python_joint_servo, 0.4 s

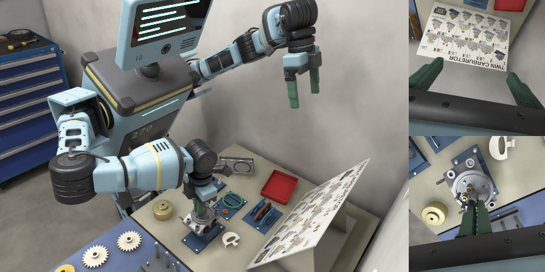R joints 130 34 -100 106 -82 85 -4, 483 -135 131, 0 -1 -100, 97 -26 0, 4. L joints 153 9 -84 44 -85 106 -144, 622 125 473, 32 0 -95, 0 100 0, 110. Torso joints 385. Base. Camera 894 -598 833, -54 62 -57, 74 67 3
right.servo_j([2.261, 0.594, -1.740, 1.854, -1.436, 1.476, -0.068])
right.gripper.move(0.004)
left.servo_j([2.662, 0.159, -1.471, 0.768, -1.486, 1.856, -2.506])
left.gripper.move(0.110)
torso.move(0.385)
base.move(0.000, 0.000, 0.000)

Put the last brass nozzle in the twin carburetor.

right.servo_j([2.258, 0.594, -1.742, 1.855, -1.440, 1.473, -0.068])
right.gripper.move(0.014)
